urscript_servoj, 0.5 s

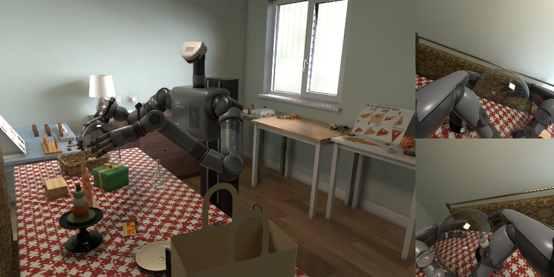R joints 32 48 -30 126 39 -56 94, 589 -35 364, 15 81 -57, 98 -18 1, 96, tips 16 -21 118, 30 114 120, 6 109 124, -17 101 121. L joints 28 35 -25 126 34 -65 87, 585 30 363, 17 -80 -58, -98 -20 0, 96, tips 17 20 118, 30 -119 117, 6 -114 122, -18 -105 121. Torso joints 667. Base. Camera 1158 1125 715, -70 -67 -27, -69 72 1
servoj([0.5573, 0.8351, -0.5199, 2.2016, 0.6832, -0.9813, 1.6368]) # right
rq_move(0) # right
set_thumb([0.016, -0.021, 0.118]) # right
set_index([0.030, 0.114, 0.120]) # right
set_middle([0.006, 0.109, 0.124]) # right
set_ring([-0.017, 0.101, 0.121]) # right
servoj([0.4880, 0.6154, -0.4282, 2.2052, 0.5853, -1.1430, 1.5252]) # left
rq_move(0) # left
set_thumb([0.017, 0.020, 0.118]) # left
set_index([0.030, -0.119, 0.117]) # left
set_middle([0.006, -0.114, 0.122]) # left
set_ring([-0.018, -0.105, 0.121]) # left
set_torso([0.667])
set_base([0.000, 0.000, 0.0000])

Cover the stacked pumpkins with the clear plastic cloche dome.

servoj([0.6406, 0.7489, -0.5781, 2.0847, 0.6100, -0.9886, 1.6630]) # right
set_thumb([0.018, -0.010, 0.121]) # right
set_index([0.031, 0.098, 0.126]) # right
set_middle([0.003, 0.101, 0.125]) # right
servoj([0.5524, 0.6315, -0.3996, 2.0722, 0.7365, -1.0663, 1.3883]) # left
set_thumb([0.017, 0.007, 0.122]) # left
set_index([0.031, -0.107, 0.122]) # left
set_middle([0.004, -0.107, 0.124]) # left
set_ring([-0.018, -0.100, 0.123]) # left
set_base([0.000, 0.000, -0.0003])
